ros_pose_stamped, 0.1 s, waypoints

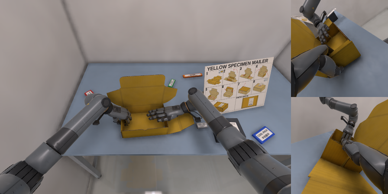R 521 -104 789, -19 36 -91, 6 93 36, 26, tips 51 105 74, 33 143 96, 6 153 102, -22 143 98. L 512 131 802, 1 1 -100, -11 99 1, 7, tips 17 -39 121, 25 -62 123, 6 -63 123, -14 -66 120. Base. Head 0 50. Camera 123 3 1493, 65 0 -76, 0 -100 0
right_pose: {position: {x: 0.5210, y: -0.1043, z: 0.7892}, orientation: {x: -0.014, y: -0.977, z: -0.185, w: 0.101}}
right_gripper: {position: 0.0262}
right_thumb: {thumb_x: 0.0506, thumb_y: 0.1052, thumb_z: 0.0739}
right_index: {index_x: 0.0334, index_y: 0.1429, index_z: 0.0961}
right_middle: {middle_x: 0.0056, middle_y: 0.1528, middle_z: 0.1016}
right_ring: {ring_x: -0.0218, ring_y: 0.1435, ring_z: 0.0984}
left_pose: {position: {x: 0.5120, y: 0.1306, z: 0.8022}, orientation: {x: -0.057, y: 0.998, z: 0.007, w: 0.005}}
left_gripper: {position: 0.0069}
left_thumb: {thumb_x: 0.0166, thumb_y: -0.0393, thumb_z: 0.1212}
left_index: {index_x: 0.0249, index_y: -0.0620, index_z: 0.1234}
left_middle: {middle_x: 0.0056, middle_y: -0.0634, middle_z: 0.1229}
left_ring: {ring_x: -0.0143, ring_y: -0.0661, ring_z: 0.1199}
base: {forward: 0.0000, left: 0.0000, turn_left: 0.000}
head: {pan: 0.001, tilt: 0.872}

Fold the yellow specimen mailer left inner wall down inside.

right_pose: {position: {x: 0.5176, y: -0.1073, z: 0.7750}, orientation: {x: -0.020, y: -0.976, z: -0.184, w: 0.111}}
right_gripper: {position: 0.0275}
right_thumb: {thumb_x: 0.0517, thumb_y: 0.1048, thumb_z: 0.0747}
right_index: {index_x: 0.0329, index_y: 0.1426, index_z: 0.0970}
right_middle: {middle_x: 0.0056, middle_y: 0.1527, middle_z: 0.1017}
right_ring: {ring_x: -0.0208, ring_y: 0.1465, ring_z: 0.0914}
left_pose: {position: {x: 0.5140, y: 0.1313, z: 0.8017}, orientation: {x: -0.055, y: 0.998, z: -0.031, w: 0.004}}
left_gripper: {position: 0.0000}
left_thumb: {thumb_x: 0.0197, thumb_y: -0.0583, thumb_z: 0.1131}
left_index: {index_x: 0.0239, index_y: -0.0481, index_z: 0.1185}
left_middle: {middle_x: 0.0056, middle_y: -0.0584, middle_z: 0.1209}
left_ring: {ring_x: -0.0143, ring_y: -0.0645, ring_z: 0.1197}
base: {forward: 0.0000, left: 0.0000, turn_left: 0.001}
head: {pan: -0.007, tilt: 0.872}
